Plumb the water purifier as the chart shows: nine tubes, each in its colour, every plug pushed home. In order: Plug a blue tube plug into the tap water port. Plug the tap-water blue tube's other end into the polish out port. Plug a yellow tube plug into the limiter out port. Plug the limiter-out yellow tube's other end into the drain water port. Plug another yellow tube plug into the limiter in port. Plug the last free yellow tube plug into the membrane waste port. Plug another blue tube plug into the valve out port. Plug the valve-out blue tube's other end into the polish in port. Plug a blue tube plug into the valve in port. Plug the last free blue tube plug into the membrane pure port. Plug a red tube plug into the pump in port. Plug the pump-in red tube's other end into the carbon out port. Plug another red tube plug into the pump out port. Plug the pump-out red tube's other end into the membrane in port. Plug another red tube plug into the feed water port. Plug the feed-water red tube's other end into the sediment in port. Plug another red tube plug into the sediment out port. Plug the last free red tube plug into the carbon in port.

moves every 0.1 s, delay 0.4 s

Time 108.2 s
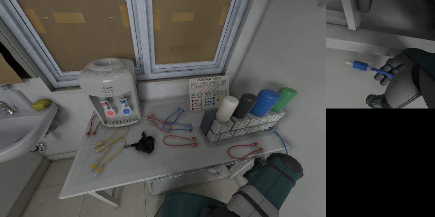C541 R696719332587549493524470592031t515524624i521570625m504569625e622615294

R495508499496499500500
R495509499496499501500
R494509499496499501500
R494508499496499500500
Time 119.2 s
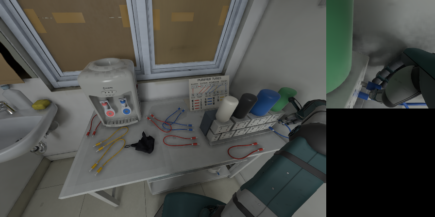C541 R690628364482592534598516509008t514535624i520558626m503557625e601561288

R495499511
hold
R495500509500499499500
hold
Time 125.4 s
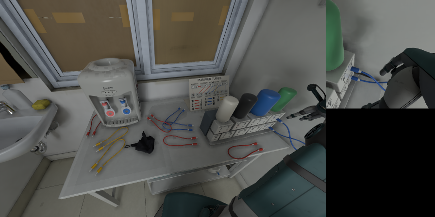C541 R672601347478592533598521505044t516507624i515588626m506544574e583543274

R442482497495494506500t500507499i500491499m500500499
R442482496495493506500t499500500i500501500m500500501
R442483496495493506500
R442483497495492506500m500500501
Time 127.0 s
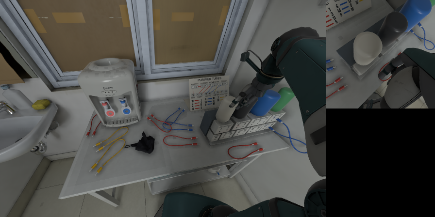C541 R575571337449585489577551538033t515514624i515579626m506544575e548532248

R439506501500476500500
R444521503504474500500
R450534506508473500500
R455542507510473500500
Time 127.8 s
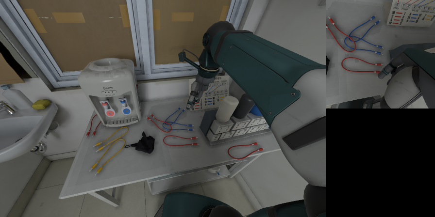C541 R527572336467584457541553574033t515514624i515579626m506544575e549532249

R458546506513476501500
R458546506513477501500
R459546505513477501500
R459546505513478500500
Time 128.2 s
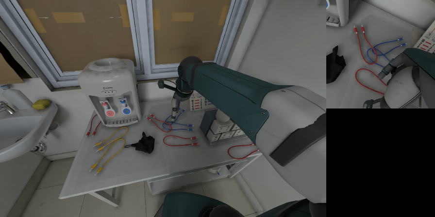C541 R511592340483591462509540591033t515514624i515579626m506544575e550532249

R459546505514479501500
R461546504514480501500
R465545503512482500500
R472543503510487500500
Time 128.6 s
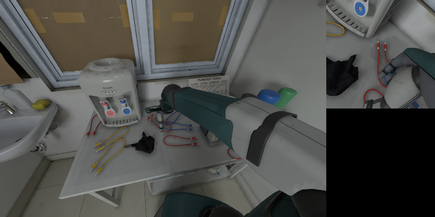C541 R494612343495597475475523594033t515514624i515579626m506544575e547532254

R479540502508491501500
R487535501505494501500
R493532500
R497529500
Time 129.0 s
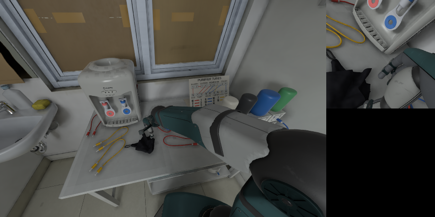C541 R479631346500600492449507585033t515514624i515579626m506544575e540534263

R499527499
R500522499
R500516500
R500509500
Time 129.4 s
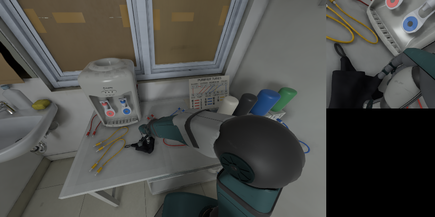C541 R473647347500600499441501580033t515514624i515579626m506544575e533537272

hold
Rt500501500
hold
hold
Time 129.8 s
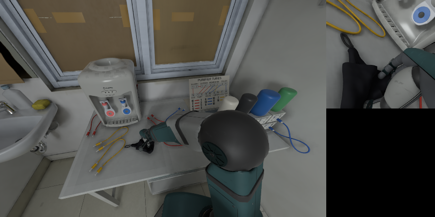C541 R473656347500600499441501580033t515514624i515579626m506544575e529539277

Rt501506500i500495500
R500502500
Rt500505500i500495500
R500501500t500504500i500495500
Rt500504500i500495500
Rt500504500i500494500
Rt500504500i500494500
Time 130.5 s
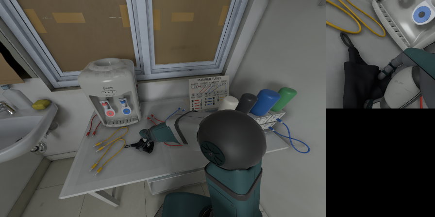C541 R473656347500600500441500581029t515516624i515576626m506544575e529539278

R500500500t500504500i500494500
Rt500504500i500494500
R500501500t500505500i500494500
Rt500505500i500494500
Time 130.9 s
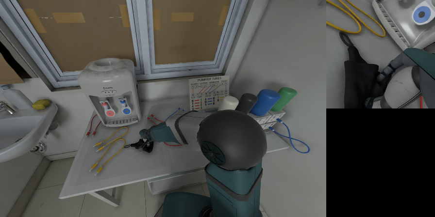C541 R473656347500600500441500581023t515519624i515571626m506544575e529539277

Rt500505500i500493500
Rt500505500i500493500
Rt500505500i501493500
Rt500506500i501493499
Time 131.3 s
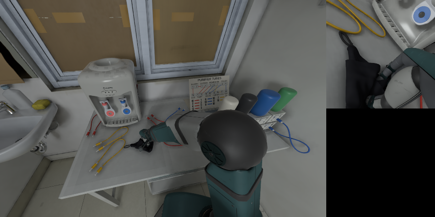C541 R473656347500600500441500581016t515523624i516564626m506544575e529539277

Rt500506500i501492499
Rt500506500i501494499
R500500500t501506500i501496499
Rt501507500i501496499
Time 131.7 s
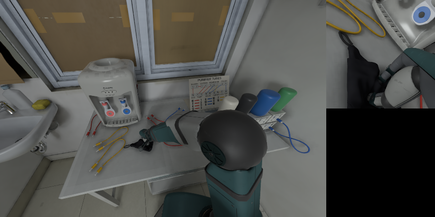C541 R473656347500600500441500581007t515528625i516557626m506544575e529539277

R500501500t500507499
Rt501510497i501492497m500500499
Rt502520492i503480491m500500497
Rt504530486i506470483
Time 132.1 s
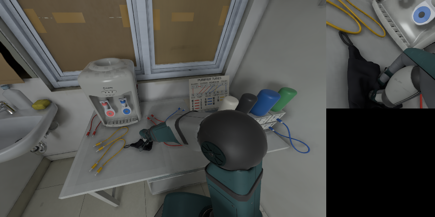C541 R473656347500600500441500580000t515533625i517550625m506544575e529539277

Rt504533484i506468481m500500497
Rt504533485m500500497
Rm500500497
Rm500500497
Rm500500497
Rm500500497
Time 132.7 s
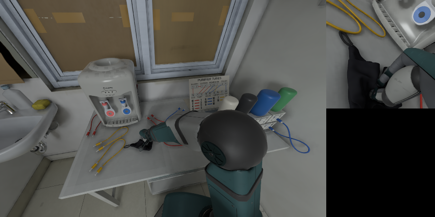C541 R473656347500600500441500580000t515535625i517548625m506544571e529539277

Rm501500497
Rm501500497
R500500501
R499496504m500501498
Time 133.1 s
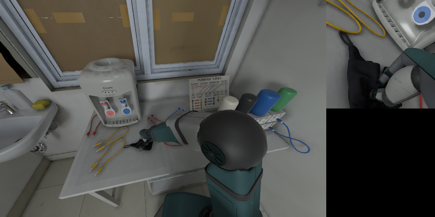C541 R473656347500600500441500580000t514535625i518548625m506544567e529539277

R498493509
R496494517501501500500
R494497523500502500500
R492498526500502500500
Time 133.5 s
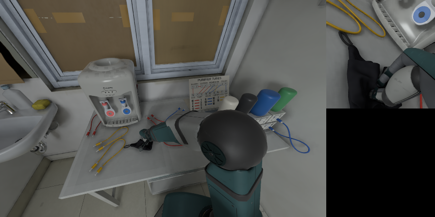C541 R473656347500600500441500581000t514535625i518548625m507544564e529539277

R493500525500502500500
R495503520
R497505514501501500500i506470482
R499504507
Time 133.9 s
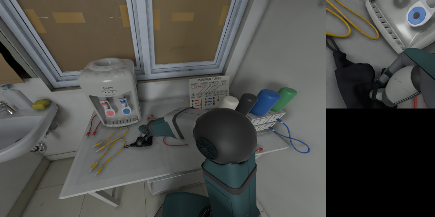C541 R471654355500600500442501582000t514535625i518548625m507545563e528540280

hold
hold
hold
hold
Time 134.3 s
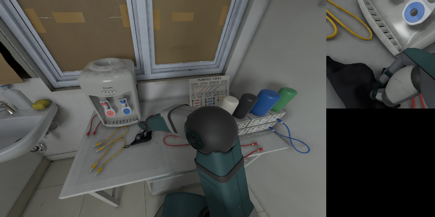C541 R468655362500600500444500583000t514535625i517548624m507545563e525544286

hold
Rt504530487i505474485m500500501
Rt503514494i502492495m500499505
Rt501495499i498515501m500499509
Rt501488500i497522501m499501507
Rt501485501i497523501m499500506
Rt500491501i498512500
Rt500497500i500503500
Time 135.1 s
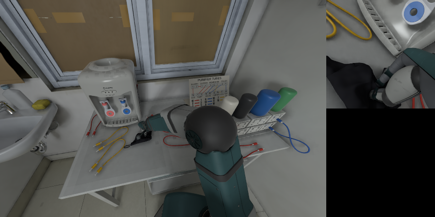C541 R469655363500600500444500583000t514535624i518548625m507544564e525544286

Ri500499500m500500501
hold
hold
hold
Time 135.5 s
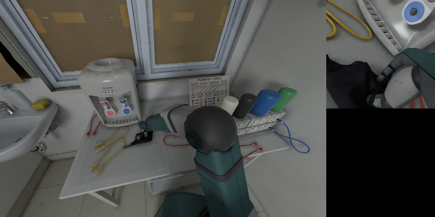C541 R469655363500600500444500583020t515523624i515571625m506544573e525544286

hold
R500492500i500499500
R500483500t501511498i501488498m500500499
R498474499500500500500t502523494i503477493m500500497
R495470496500499500500t503530490i504471489
R485473486500496500500t499493502i498508502m500500502
R474481476500493500500i498516505m500500502
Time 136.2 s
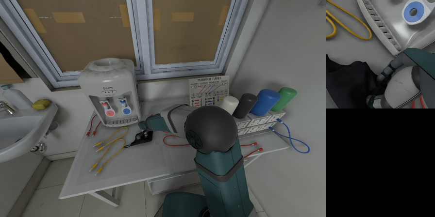C542 R469654362500600500444500583020t515523624i515571625m506544574e525544285

R465491468500490500500m500500502
R460497463500489500500
R458501461500488500500
R457502460500488500500
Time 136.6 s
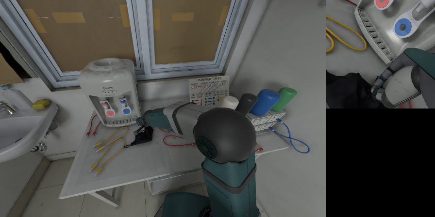C541 R465643360500600500441500581000t516540621i517553621m506544572e528540279

R456503459500488500500
R456502459500489501500
R456502459499489501500
R457503459499489500500
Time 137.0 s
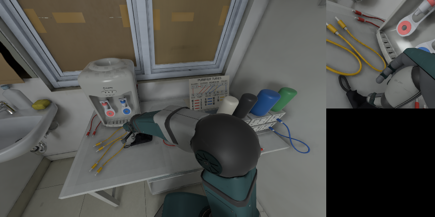C541 R450640346500600501429500571014t515527624i515567625m506544574e525540275

R457503458500489500500
R458503459500489501500
R464502466500491501500
R473501474500494501500
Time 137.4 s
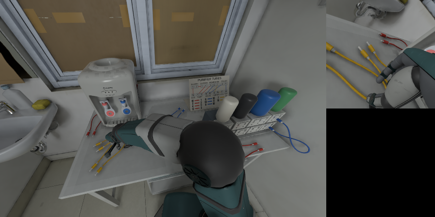C541 R432641329500600501418500557014t515526624i515567625m506544574e518541272

R486500485
R495500493
R499500498500500500500
hold
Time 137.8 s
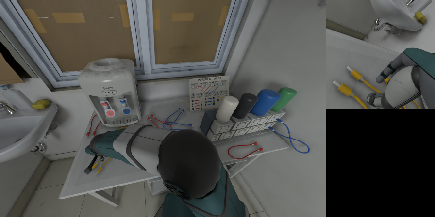C541 R415642314500600501410500544014t515526624i515567625m506544574e510544270

hold
R503506497500500500500
R506513494
R508518492500499500500
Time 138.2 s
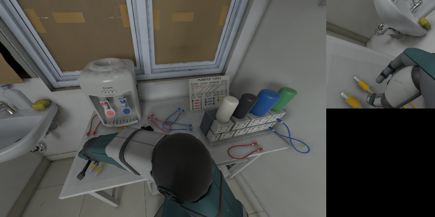C541 R411643310500600501409499542014t515526624i515567625m506544574e508545269

R510522492
R507522494
R504519496
R502515498
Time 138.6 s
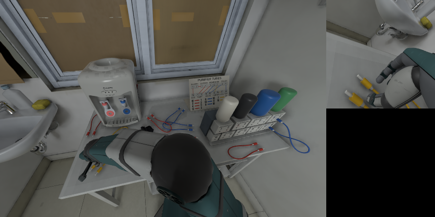C541 R412645309500600500409500541014t515526624i515567625m506544574e508545269

R501510499
R500506500
Rt500506500i500496500
hold
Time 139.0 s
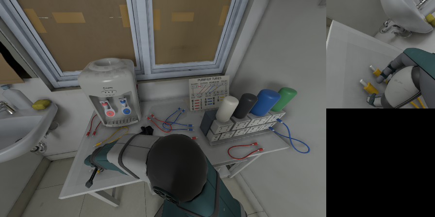C541 R415654306500600500409500541014t515526624i515567625m506544574e506546270

Ri500496500
Rt501507499i500496500
R500504501i500496500
Rt500507499i500496500
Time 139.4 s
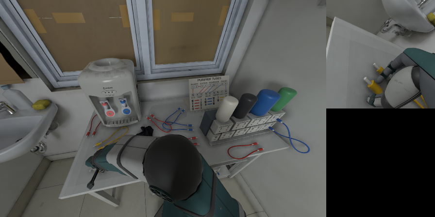C541 R415656306500600500409500541015t515526624i515567625m506544574e505547270

Ri500495500
Rt500502500i500497500
Rt502510497i502490496m500500499
Rt503521492i504480491m500500497
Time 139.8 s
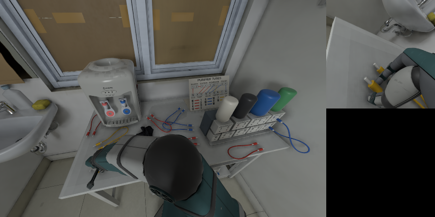C541 R415656306500600500409500541008t515530625i516561625m506544574e505547270

Rt504530487i506472486
Rm500500497
Rm500500497
Rm500500497
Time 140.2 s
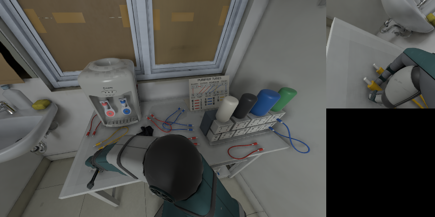C541 R415656306499600501409499541004t515532624i516558625m506544574e505547270

Rm500500497
R501501500
R504493498m500500497
R509481496500499499500
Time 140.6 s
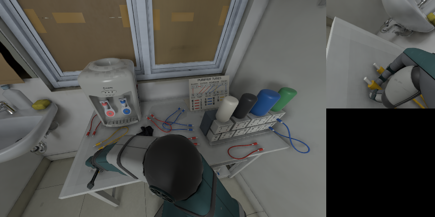C541 R415656306500600500409499541002t515534624i516557625m506544569e505547270

R515468491501497498500m500500497
R520462488502495496500
R524461486502493495500
R526462485503491493500m500501498
R531467485504488490500
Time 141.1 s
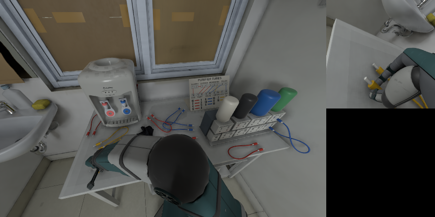C541 R417653305500600500408500540002t515534624i516557625m506544566e508545268

R536474487504485487500
R541484490505482485500
R542492493505480483500
R543499495504479482500
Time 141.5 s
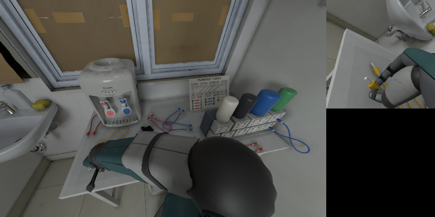C541 R427637299507600505405505531002t515534624i516557625m506544564e522537262

R543503497503478483500
R544506498501478483500
R543507499500478483500
R544511501499478484500
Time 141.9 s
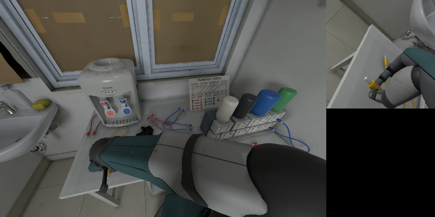C541 R444629295524596516403523507002t515534624i516557625m506545562e534534257

R544516502497478484500
R542522504496479485500
R539528505495481487500
R534533506494485489500
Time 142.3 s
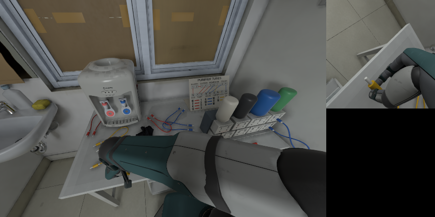C541 R463631294539588529414545478002t515534624i516557625m506545562e539533255

R529534505494488491500
R524532500495490494500
R522526495497493496500
R517518492498496498500
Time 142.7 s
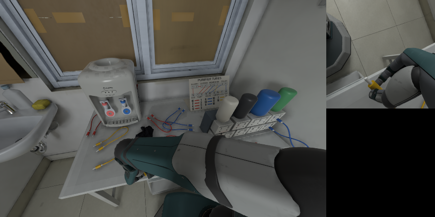C541 R482640296546580538436559452002t515534624i516557625m506545562e539533256

R511511491
R505505494500499500500
hold
hold
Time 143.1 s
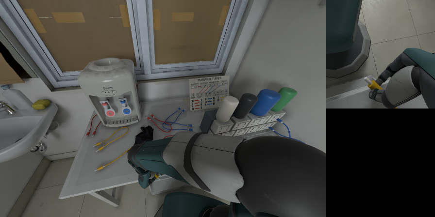C541 R493653296548578539450561439002t515534624i516557625m506545562e534534260

hold
hold
hold
hold
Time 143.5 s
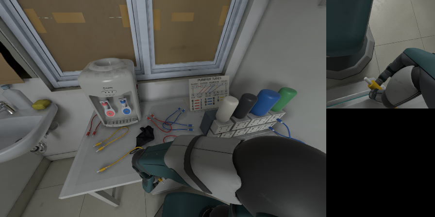C541 R496656294548578540452561438002t515534624i516557625m506545562e534534260

hold
hold
hold
hold
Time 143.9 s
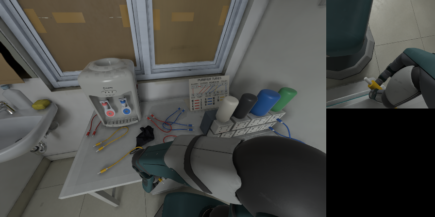C541 R496656294548578540451561438002t515534624i516557625m506545562e534534260

hold
R501500496500499500500
R502501493500498500500
hold
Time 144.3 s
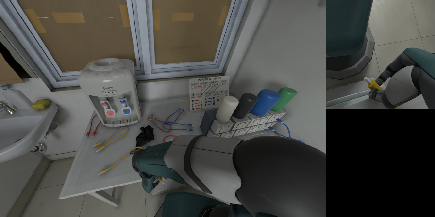C541 R496656294548578540451561438002t515534624i516557625m506545562e534534260

hold
hold
hold
hold
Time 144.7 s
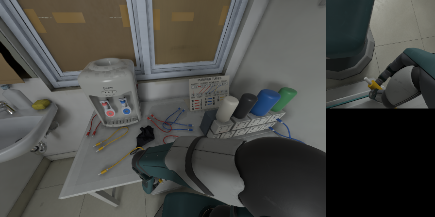C541 R496656292547578541452561437002t515534624i516557625m506545562e534534259

Rt503519493i503482493
Rt501505499i501496499
Rt500498500i500501500
Rt500496500i500503500
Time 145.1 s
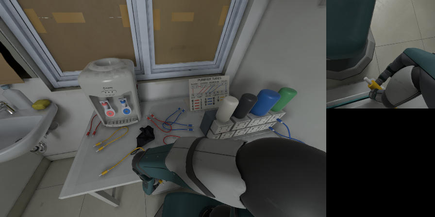C541 R496656292547578541453561437002t515534624i516557625m506545562e534534259

Rt500494500i500506500m500500501
Rt500492500i499509500m500499505
Rt500495500i499507500m500499504
Rm500499507
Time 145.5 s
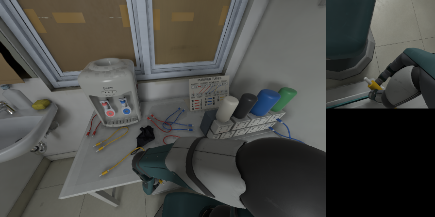C541 R496656292547578541453561437004t515533624i516559625m506545562e534534259

R500497500m500500504
R500488500m500501504
R500478500m500500502
R501468499m500500502
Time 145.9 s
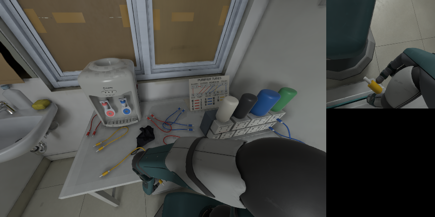C541 R496656292547578541453561437016t515525624i515567625m506544566e534534259

R500464499m500500502
R500469500m500500502
R500478500m500500502
R500489500
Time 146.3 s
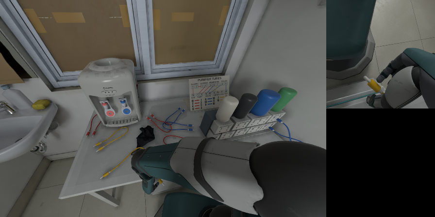C541 R496651292547578541452561437017t515525624i515569625m506544571e538533257

hold
R499500500
hold
hold
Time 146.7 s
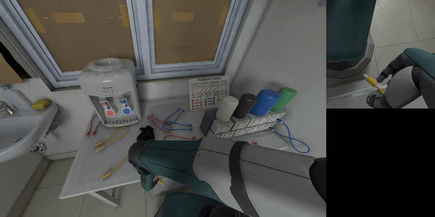C541 R496639292547578541452561437017t515525624i515569625m507544573e546532252

Rt500495502i500507502m499500507
Rt500483502i500519502m498506526
Rt500471501i503529500m497531545
Rt501470498i505528498m496555542
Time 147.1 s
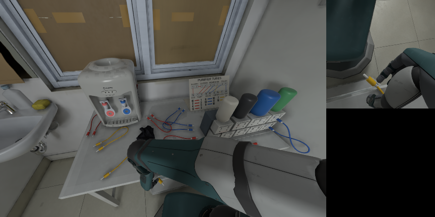C541 R496638292547578541453561437017t515525624i515569625m507544574e546532252

Rt501479497i506518497m498547523
Rm502529505
Rm502516499
hold
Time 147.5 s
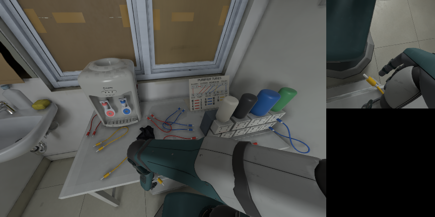C541 R496638292547578541453561437059t515503626i516593627m502560613e546532252

hold
hold
R500501499500501500500t500512501i500493501m500491500
R499504499500502499500t499516501i500489501m500487500
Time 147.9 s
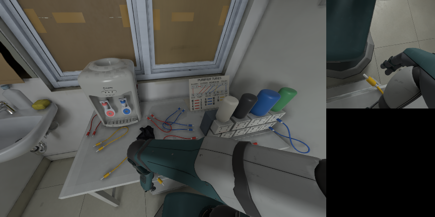C541 R496638292547578541453561437096t516488623i521606624m504603625e546532252

R498506499500503498500t499514500i500486500m500487500
R497507499500504498500t500512500i500488500m500487500
R497508498500505498500t500514500i500488500m500488500
R497509498500505498500t500514500i500487500m500488500
R497509499500504498500t500512500i500488500m500488500
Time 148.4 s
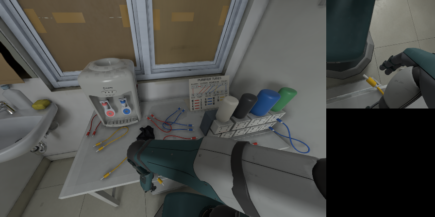C541 R496639292548578540452561437085t515498624i521598625m504598625e546532252

R497508499500504498500t500510500i500488500m500488500
R497509499500504498500t500499500i500498500m500499500
R497509499500505498500t501510498i500492499m500497499
R497509499500505498500t500502500i500497500m500496500
